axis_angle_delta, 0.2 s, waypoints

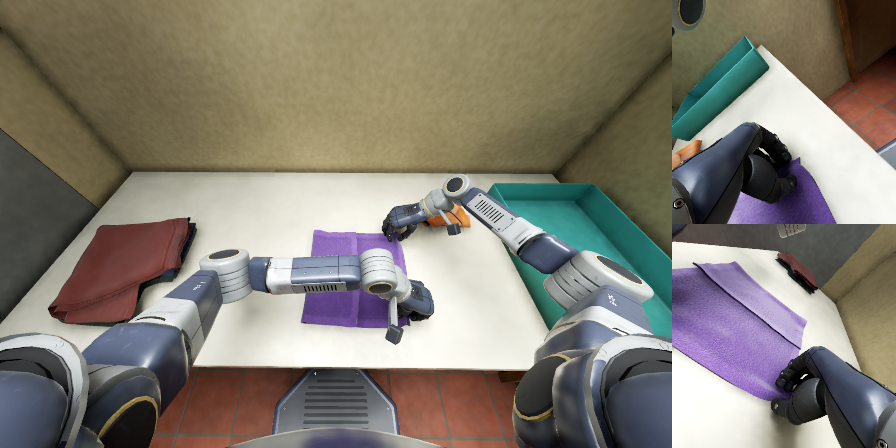R 527 -191 17, 0 8 -100, 4 100 8, 16, tips 15 29 125, 21 60 126, 4 60 125, -13 60 122, -28 62 109. L 285 -184 16, 0 4 -100, 3 100 4, 20, tips 15 -29 124, 21 -63 125, 4 -63 125, -13 -61 121, -28 -62 110. Base. Head 0 52. Camera 108 -1 620, 62 0 -79, 0 -100 0

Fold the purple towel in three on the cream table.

right position: 0.0 0.3 -0.4; rotation: 0.97 0.17 0.20 0.9; gripper: 0.3; thumb: 0.0 0.8 -0.1; index: 0.0 -0.7 0.0; middle: 0.0 -0.5 0.0; ring: 0.0 -0.6 0.0; little: 0.0 -0.5 0.0
left position: 0.0 0.3 -0.2; rotation: 0.28 0.93 -0.26 0.1; gripper: 1.1; thumb: 0.1 -0.5 0.0; index: 0.0 0.4 0.0; middle: 0.0 0.5 0.0; ring: 0.0 0.5 0.0; little: 0.1 0.6 0.0
base: 0.0 0.0 0.0
head: -0.2 0.0
